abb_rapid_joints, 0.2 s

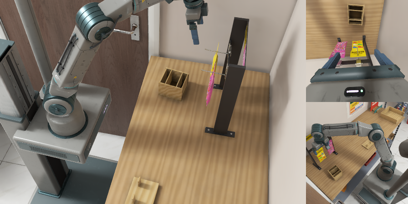R joints -14 23 35 71 -22 81 46, 518 317 371, 22 1 -97, -4 100 0, 108. Torso joints 521. Base. Camera 612 -734 1256, -15 60 -78, 97 25 0
MoveAbsJ [-14.1,22.5,35.2,71.1,-22.0,81.1,45.7], vmax, fine, tool0;
g_MoveTo 107.8;
Set_torso [520.8];
Set_base [0.0,0.0,0.0];

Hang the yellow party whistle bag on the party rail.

Stop;
